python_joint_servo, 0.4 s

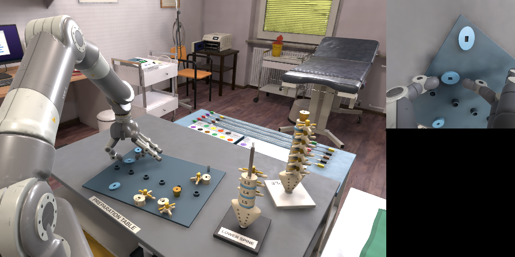R joints -61 52 -11 80 -6 57 64, 450 520 805, 3 -2 -100, 86 -51 3, 47, tips 0 -36 158, 30 125 157, 0 34 160, -30 125 157. Torso joints 720. Base. Camera 111 -409 1405, 52 74 -43, 82 -57 1
arm.servo_j([-1.063, 0.916, -0.191, 1.391, -0.102, 0.988, 1.115])
arm.gripper.move(0.047)
arm.move_thumb(0.000, -0.036, 0.158)
arm.move_index(0.030, 0.125, 0.157)
arm.move_middle(0.000, 0.034, 0.160)
arm.move_ring(-0.030, 0.125, 0.157)
torso.move(0.720)
base.move(0.000, 0.000, 0.000)

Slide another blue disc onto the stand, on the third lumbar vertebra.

arm.servo_j([-1.060, 0.930, -0.189, 1.392, -0.094, 0.969, 1.119])
arm.gripper.move(0.032)
arm.move_thumb(0.000, -0.026, 0.158)
arm.move_middle(0.000, 0.029, 0.160)
